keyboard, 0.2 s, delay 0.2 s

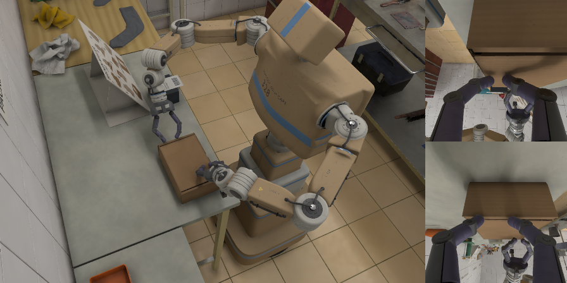R -117 1098 841, 27 76 -59, 92 -1 40, 36, tips 0 -27 147, 0 25 147. L 32 1096 710, -27 67 69, -91 6 -41, 11, tips 0 17 143, 0 -10 143. Base. Camera 1189, 4 80 60, 100 -5 0

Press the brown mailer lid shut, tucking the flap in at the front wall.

R> a3 r18 w5 z7 index 0 -1 0 L> d1 r6 s4 j1 z10 thumb 0 11 4 index 0 -17 6
